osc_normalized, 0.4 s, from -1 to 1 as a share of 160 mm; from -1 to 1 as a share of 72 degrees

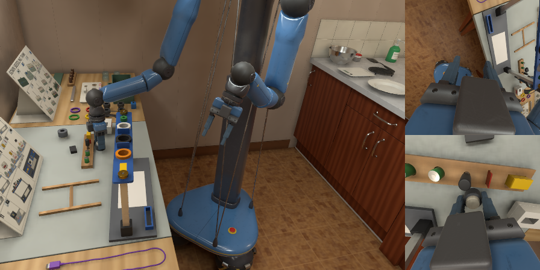R 459 -419 27, 0 0 -100, -48 -88 0, 42. L 468 140 282, 38 -15 -91, 21 -95 25, 57. Base. Camera 1264 504 813, -76 -39 -52, -50 86 8

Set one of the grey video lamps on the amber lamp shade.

[0.000, 0.005, 0.038, 0.005, -0.002, 0.003, 0.33, 0.000, 0.000, 0.000, 0.000, 0.000, 0.000, -0.21, 0.000, 0.000, 0.000]
